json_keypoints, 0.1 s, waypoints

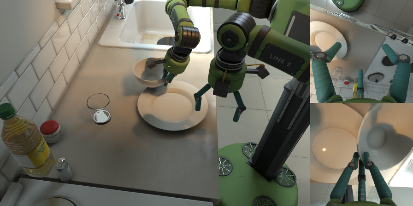R 419 -310 90, 8 -32 -94, 22 -92 33, 15. L 477 -18 220, 0 0 -100, 0 100 0, 102. Camera 894 263 725, -41 -57 -71, -80 60 -2
{"right": {"points": [409.9, -271.0, 202.8, 415.2, -293.7, 83.8, 422.8, -325.8, 95.4]}, "left": {"points": [477.0, -17.7, 340.2, 476.9, 43.5, 220.3, 477.0, -78.5, 220.2]}}

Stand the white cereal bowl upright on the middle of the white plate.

{"right": {"points": [395.6, -231.5, 201.9, 404.7, -261.1, 85.5, 410.8, -278.9, 92.2]}, "left": {"points": [476.7, -17.1, 340.4, 476.7, 43.9, 220.4, 476.7, -78.1, 220.4]}}
